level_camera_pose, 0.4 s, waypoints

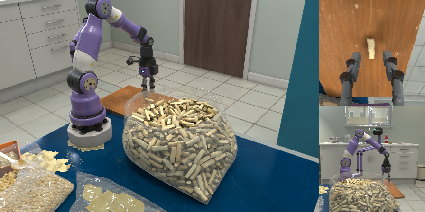R -57 499 1071, 0 100 0, 55 0 84, 36. Camera 559, -1 47 88, 100 3 0
R486625518500600500555500584036

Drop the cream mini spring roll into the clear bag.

R486631517500600500555500583036
